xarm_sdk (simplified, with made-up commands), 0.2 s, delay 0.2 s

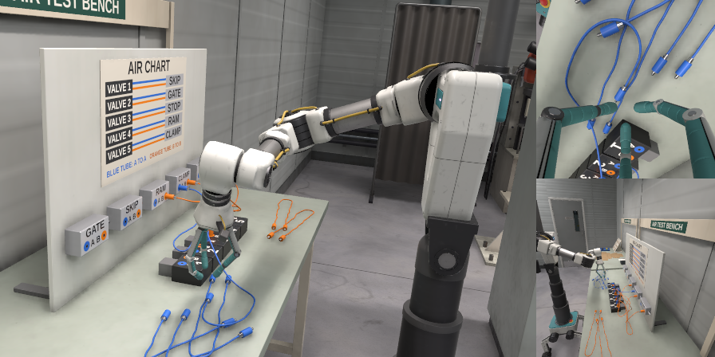R 503 12 87, 15 -27 -95, 99 9 13, 27, tips 0 -20 199, 17 10 200, -17 10 200. Base. Camera 153 1034 607, 21 -94 -26, -97 -23 7
arm.set_servo_cartesian([503.4, 11.7, 87.0, 172.2, 16.1, 93.0])
arm.set_gripper_position(131)
arm.move_thumb(0.0, -20.1, 199.5)
arm.move_index(17.2, 10.2, 199.8)
arm.move_middle(-16.8, 9.8, 199.6)
base.move(0.0, 0.0, 0.0)

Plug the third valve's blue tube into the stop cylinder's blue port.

arm.set_servo_cartesian([503.1, 13.9, 37.2, 172.3, 16.1, 93.6])
arm.set_gripper_position(165)
arm.move_thumb(0.0, -23.7, 199.5)
arm.move_index(20.0, 12.1, 199.8)
arm.move_middle(-20.2, 11.5, 199.5)
base.move(-0.1, 0.0, 0.0)
